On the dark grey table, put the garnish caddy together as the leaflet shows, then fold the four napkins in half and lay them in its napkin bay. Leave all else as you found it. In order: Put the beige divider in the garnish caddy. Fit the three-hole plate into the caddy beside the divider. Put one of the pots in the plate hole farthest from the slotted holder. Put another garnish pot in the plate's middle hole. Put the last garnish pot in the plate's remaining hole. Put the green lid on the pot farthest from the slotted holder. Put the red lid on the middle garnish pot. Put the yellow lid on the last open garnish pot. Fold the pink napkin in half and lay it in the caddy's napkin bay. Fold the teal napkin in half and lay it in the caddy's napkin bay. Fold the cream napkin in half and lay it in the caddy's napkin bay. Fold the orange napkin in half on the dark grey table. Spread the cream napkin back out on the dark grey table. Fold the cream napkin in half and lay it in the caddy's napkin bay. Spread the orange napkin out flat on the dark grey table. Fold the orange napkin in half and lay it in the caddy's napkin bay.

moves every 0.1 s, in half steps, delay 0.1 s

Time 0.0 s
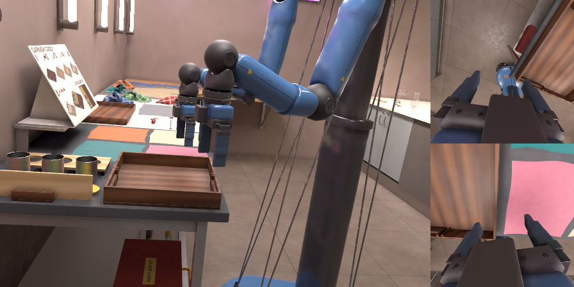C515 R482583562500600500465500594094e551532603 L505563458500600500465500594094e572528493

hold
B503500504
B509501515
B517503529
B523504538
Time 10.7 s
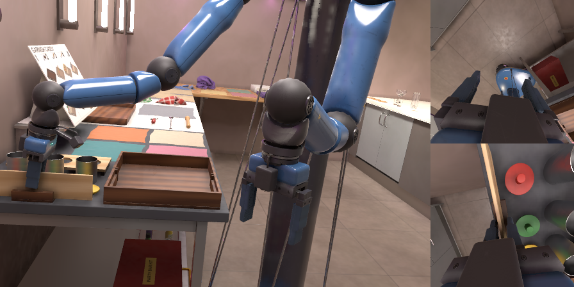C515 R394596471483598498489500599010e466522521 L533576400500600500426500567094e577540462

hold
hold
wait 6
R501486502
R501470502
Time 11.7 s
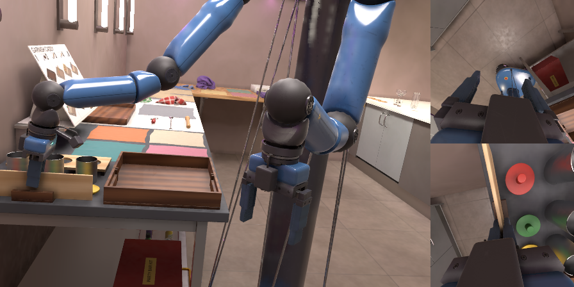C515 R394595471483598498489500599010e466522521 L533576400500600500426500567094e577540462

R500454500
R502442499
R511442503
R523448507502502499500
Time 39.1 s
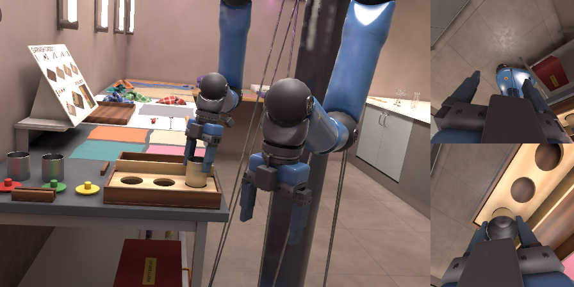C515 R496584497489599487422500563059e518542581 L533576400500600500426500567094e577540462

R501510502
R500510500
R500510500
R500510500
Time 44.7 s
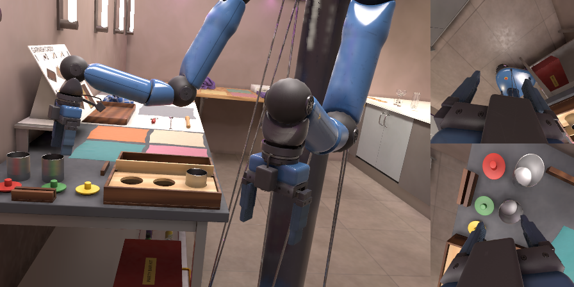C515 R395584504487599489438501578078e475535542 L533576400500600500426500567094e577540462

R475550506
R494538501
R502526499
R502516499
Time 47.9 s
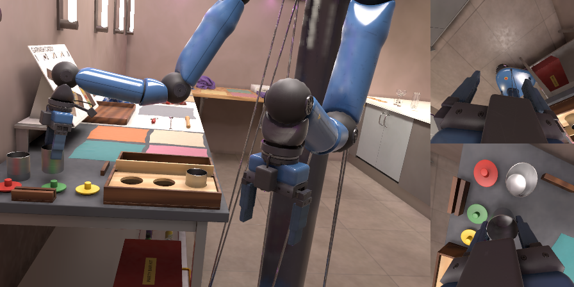C515 R392584505486599490439500579059e474534541 L533576400500600500426500567094e577540462

R541468482
R553486475
R559496471
R566500469
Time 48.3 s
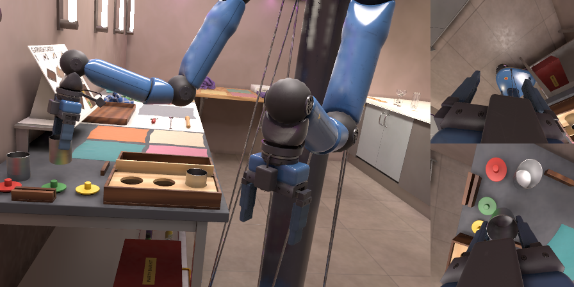C515 R402578500486599490439500579059e481537541 L533576400500600500426500567094e577540462

R570500469
R575500469
R581500472
R588500479
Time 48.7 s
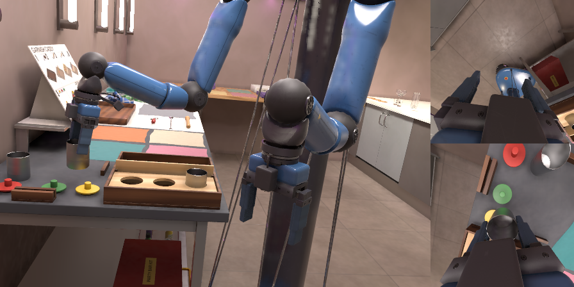C515 R418578493486599490439500579059e491541543 L533576400500600500426500567094e577540462

R594500489
R598500499
R597500506
R595500510
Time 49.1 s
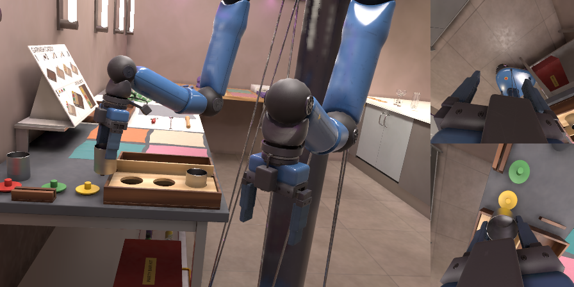C515 R439578491486598490439500579059e505544550 L533576400500600500426500567094e577540462

R595502510
R597502509
R595502510
R588502510
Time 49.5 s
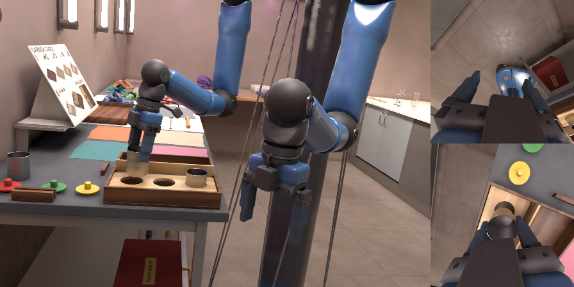C515 R460578493486598490439500579059e515545561 L533576400500600500426500567094e577540462

R568508508
R544516503
R520516502
R505512501
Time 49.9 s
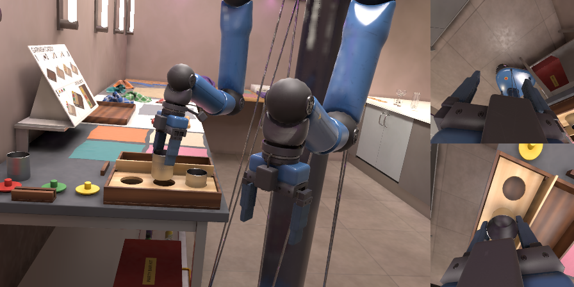C515 R474581494486599490439500579059e519544568 L533575400500600500426500567094e577540462

hold
hold
hold
hold
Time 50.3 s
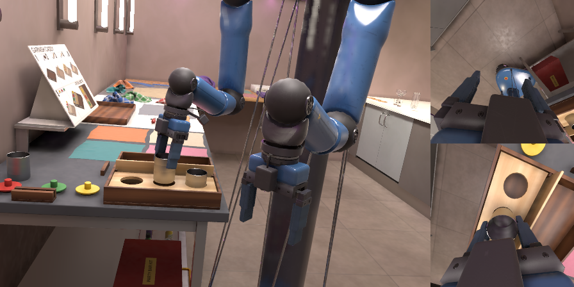C515 R474582494487599490439500579059e519544568 L533576400500600500426500567094e577540462

hold
R500500500
R500502500
R500504500
R503506501
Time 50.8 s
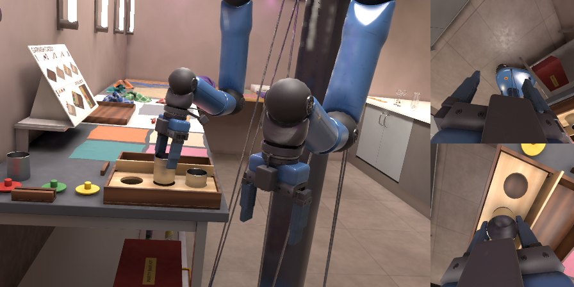C515 R474582494487599490439500579059e519544568 L533576400500600500426500567094e577540462

R503508501
R500510500
R500510500
R500510500
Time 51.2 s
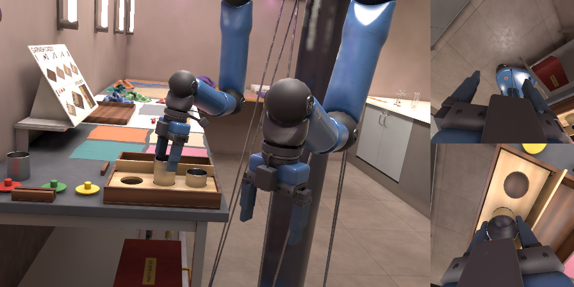C515 R474584494487599490439500579059e519544569 L533576400500600500426500567094e577540462

R500510500
R500510500
R501510502
R501510502
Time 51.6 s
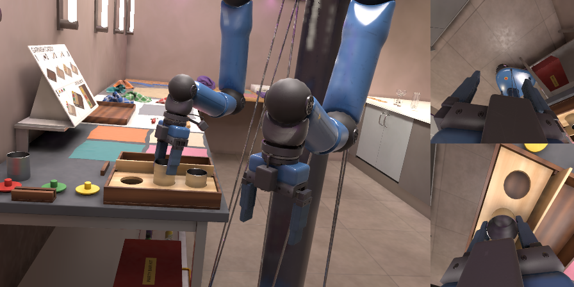C515 R474587494487599490439500579059e519544570 L533576400500600500426500567094e577540462

R500508500
R500508500
R500510500
R500510500
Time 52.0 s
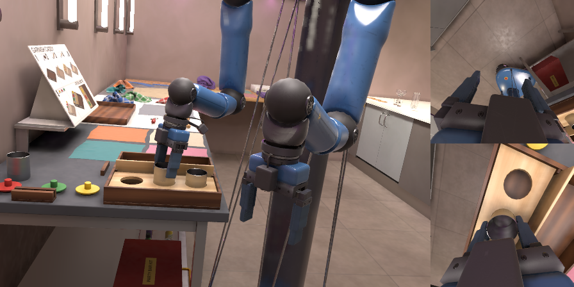C515 R474589494487599490439500579059e519544570 L533576400500600500426500567094e577540462

R501510502
R501510502
R500508500
R500506500
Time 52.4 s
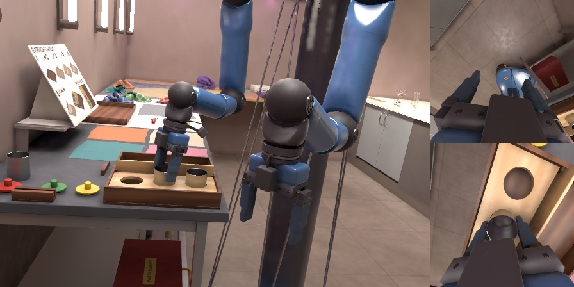C515 R474592494487599490439500579059e520544570 L533576400500600500426500567094e577540462

R500504500
R500504500
hold
hold
R500500500
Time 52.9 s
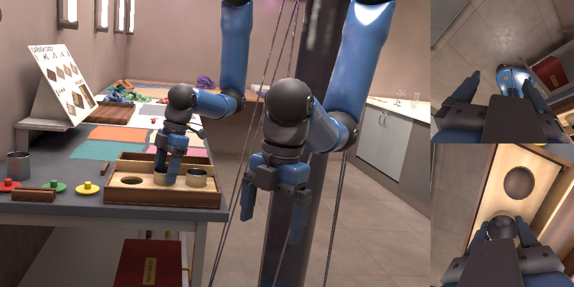C515 R474592494487599489439500579059e520544570 L533575400500600500426500567094e577540462

hold
hold
hold
R500498500
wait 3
R500500500500500500519
hold
hold
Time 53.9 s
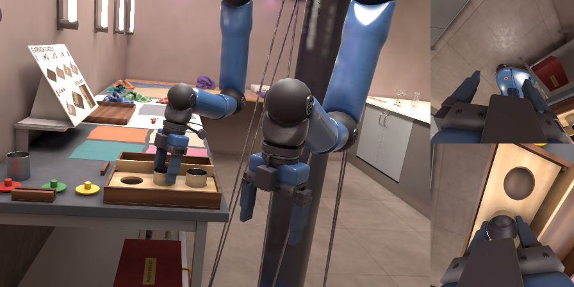C515 R474592494487599490439500579059e520544570 L533576400500600500426500567094e577540462

hold
hold
hold
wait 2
R501488502
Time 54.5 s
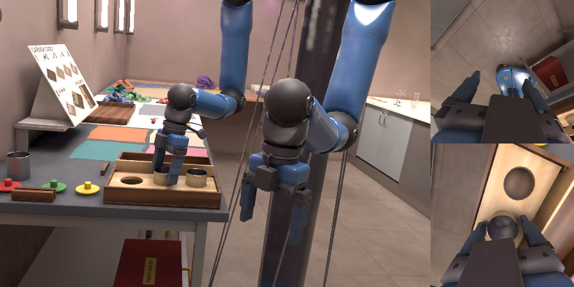C515 R474592494487599490439500579078e520544570 L533576400500600500426500567094e577540462

R500472500
R493454500
R479442501499500503500
R447454502498504504500
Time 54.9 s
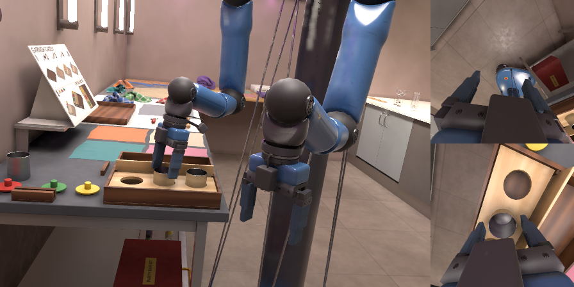C515 R473585494486598489439500579078e519544568 L533576400500600500426500567094e577540462

R417476502497506507500
R402490504495508508500
R400496505494508509500
R399498503494508509500
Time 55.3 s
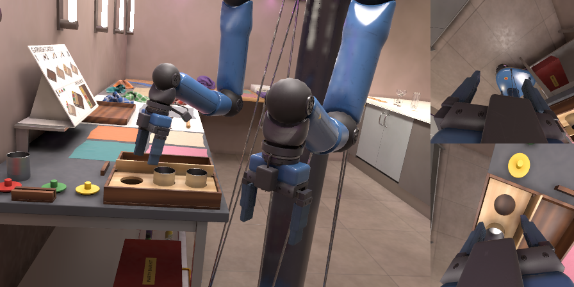C515 R454579495481597487442500582078e515545560 L533576400500600500426500567094e577540462

R399498503496508509500
R400498505496508509500
R400500505495506508500
R399502508498504504500
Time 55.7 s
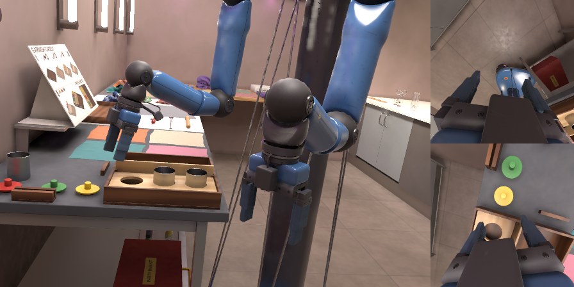C515 R432579496475596484447500585078e506544552 L533576400500600500426500567094e577540462

R400502509
R402504508
R402504508
R402504508
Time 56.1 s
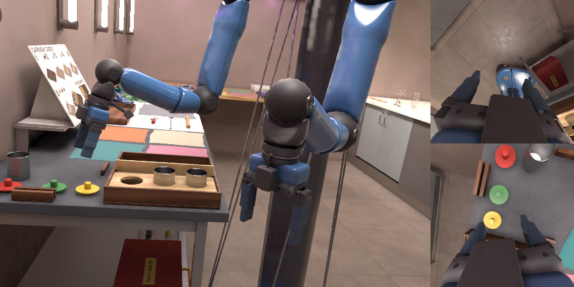C515 R410580498474595484448500586078e491541546 L533576400500600500426500567094e577540462

R402504508
R402504508
R403502510
R403504510
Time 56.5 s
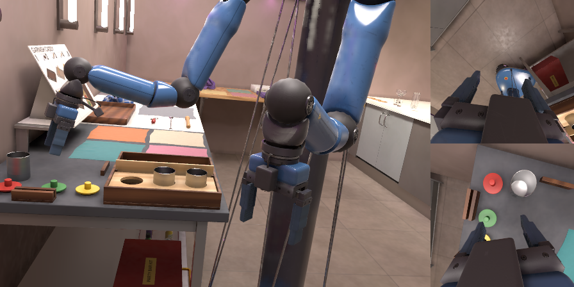C515 R388581500474595484448500586078e473534541 L533576400500600500426500567094e577540462

R406508508
R424528506
R447548505
R475550501
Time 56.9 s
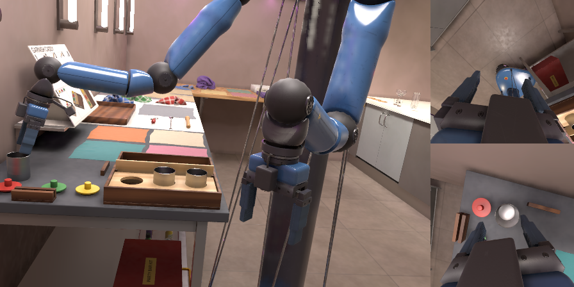C515 R369586502474595484448500586078e458524538 L533576400500600500426500567094e577540462

R494540501
R502526499
R502514499
hold
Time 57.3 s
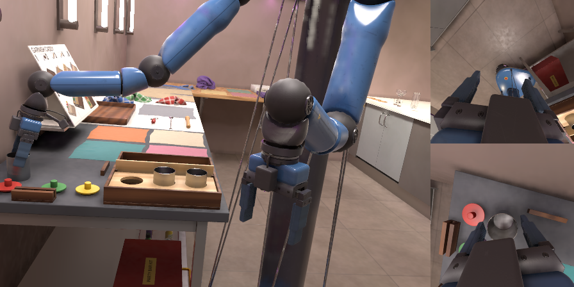C515 R367594502474595484448500586078e457522538 L533576400500600500426500567094e577540462

hold
hold
R502500499500500500493
hold
R500500500
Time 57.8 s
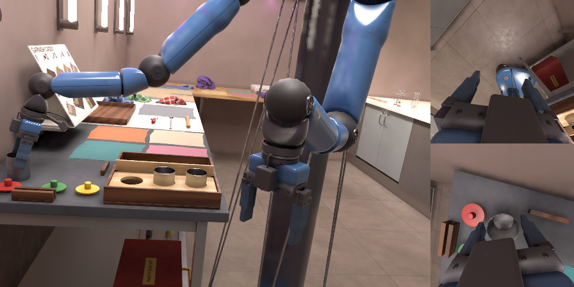C515 R367594502474595484448500586078e457522538 L533576400500600500426500567094e577540462

hold
hold
R501500502500500500493
hold
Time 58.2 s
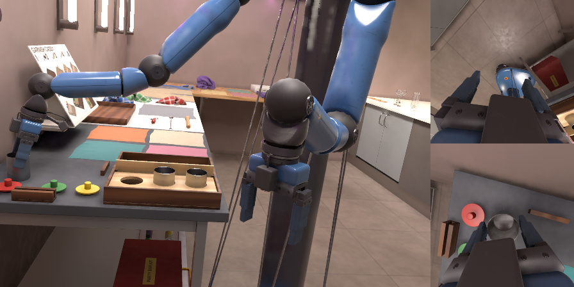C515 R367594502474595484448500586064e457522538 L533576400500600500426500567094e577540462

R500500500500500500493
R500498500
R502498499500500500493
hold
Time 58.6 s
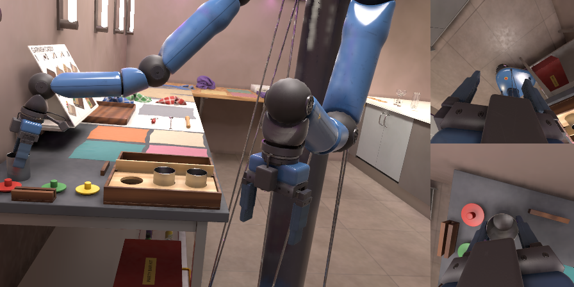C515 R368594502474595484448500586060e457522538 L533576400500600500426500567094e577540462

R500498500
R500498500500500500504
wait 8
R501498502
hold
hold
R500498500
hold
R500496500
R500484500
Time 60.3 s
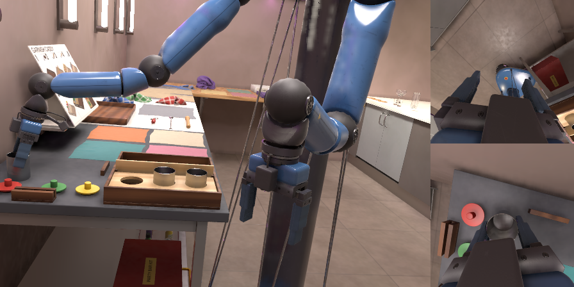C515 R367594502474595484448500586060e457522538 L533576400500600500426500567094e577540462

R501470502
R500454500
R504444500
R515444498
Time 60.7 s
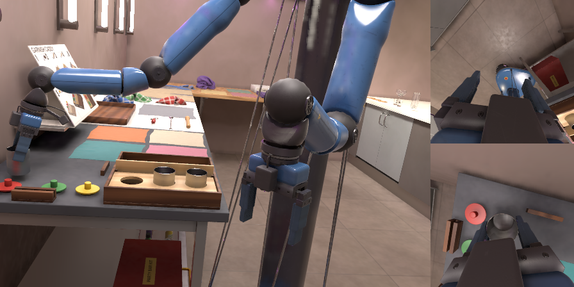C515 R367586502474595484448500586060e458524538 L533576400500600500426500567094e577540462

R527452495
R540468489
R553486487500500500500
R560496487
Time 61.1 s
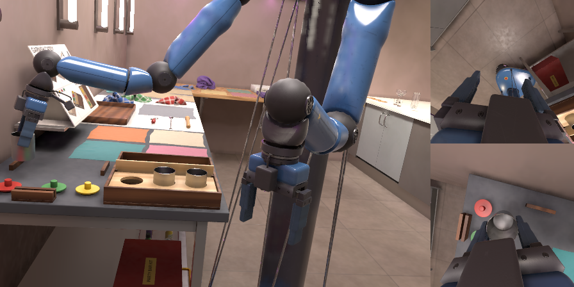C515 R375578501474595484448500586060e466529539 L533576400500600500426500567094e577540462

R563500487
R566500485
R568500484
R571500482
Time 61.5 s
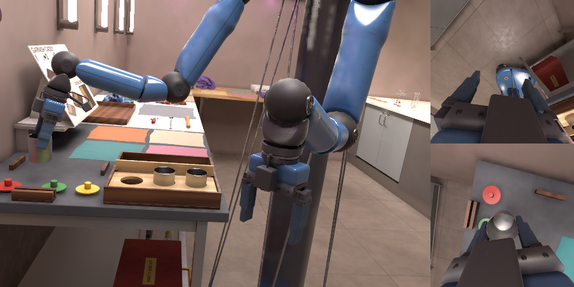C515 R389577497473595484448500586060e477536541 L533576400500600500426500567094e577540462

R574500483
R577500484
R578498483
R585500481
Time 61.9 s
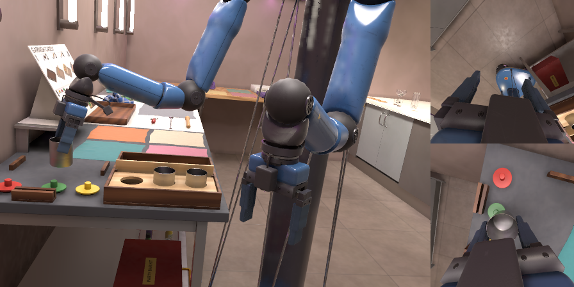C515 R406578494473595484448500586060e490540543 L533576400500600500426500567094e577540462

R588500484
R591500489
R593500495
R594502501
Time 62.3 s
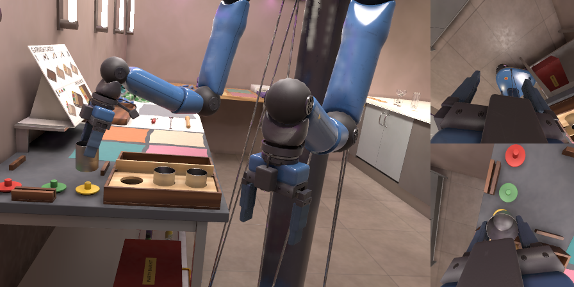C515 R426578490473595484449500586060e503544549 L533576400500600500426500567094e577540462

R595504505
R587502508
R572504507
R550510505
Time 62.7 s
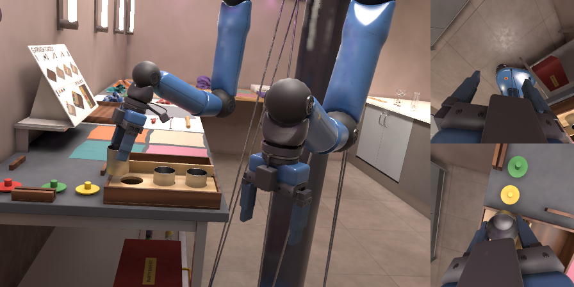C515 R446578492473595484449500586060e514545559 L533576400500600500426500567094e577540462

R529514501
R512514500
R503510501
R500504500
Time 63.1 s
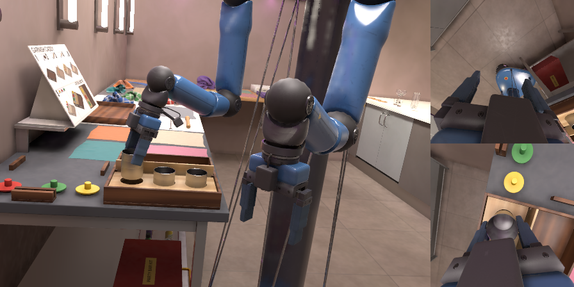C515 R451581492474595484448500586060e516545561 L533576400500600500426500567094e577540462

hold
hold
hold
R501500502
R501504502
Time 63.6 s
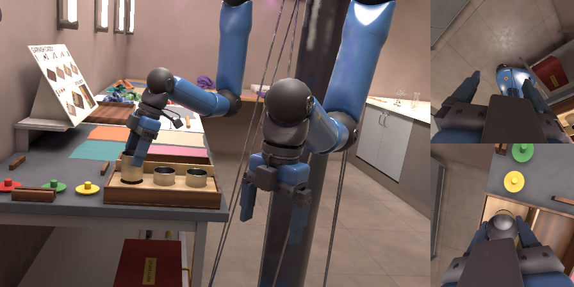C515 R451582492474595484448500586060e516545561 L533576400500600500426500567094e577540462

R500506500
R500508500
R501508502
R501510502
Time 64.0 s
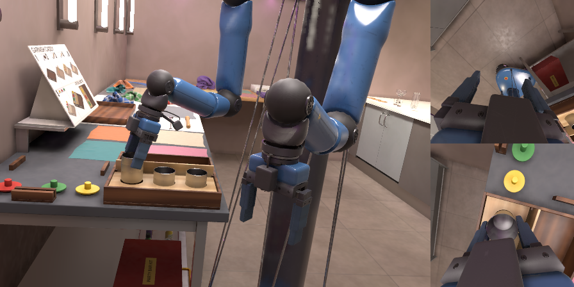C515 R451583492474595484448500586060e516545562 L533576400500600500426500567094e577540462

R500510500
R500510500
R501510502
R501510502
